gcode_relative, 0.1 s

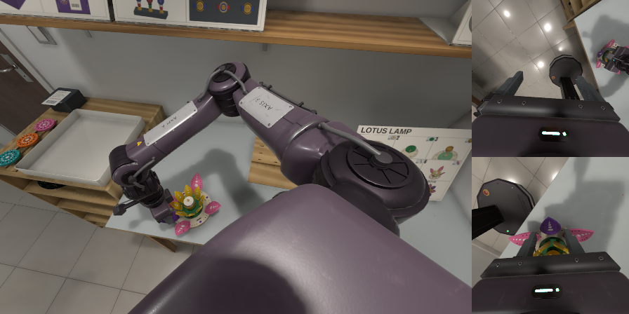R 431 -36 90, 0 2 -100, 99 -17 0, 56. L 428 280 421, 0 0 -100, 0 -100 0, 110. Base. Head -45 54. Camera 108 -50 715, 42 -42 -81, -71 -71 0

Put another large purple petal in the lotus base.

T1 G91 G1 X-2.5 Y-16.9 Z15.7
T2 G91 G1 X0.1 Y0.4 Z-0.1
